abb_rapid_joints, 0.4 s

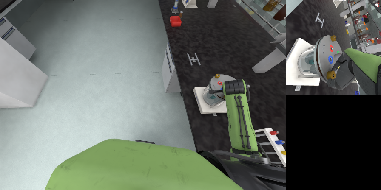R joints 8 36 106 -85 11, 486 -453 1032, -15 -48 -87, 96 -29 0, 12, tips 14 27 124, 16 64 125, 7 44 72, -10 40 65. Torso joints 851. Base. Camera 115 8 1589, 48 6 -87, 13 -99 0
MoveAbsJ [8.2,36.5,106.1,-85.3,11.1], vmax, fine, tool0;
g_MoveTo 11.7;
Set_thumb [14.4,26.9,123.9];
Set_index [15.6,63.6,125.2];
Set_middle [6.6,43.6,72.4];
Set_ring [-9.8,40.4,64.7];
Set_torso [851.4];
Set_base [0.0,0.0,0.0];

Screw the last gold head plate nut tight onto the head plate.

MoveAbsJ [15.2,35.4,100.1,-98.0,41.3], vmax, fine, tool0;
g_MoveTo 0.0;
Set_thumb [17.4,47.4,118.0];
Set_index [18.1,45.0,118.3];
Set_middle [6.6,43.6,68.5];
Set_ring [-9.8,40.4,60.7];
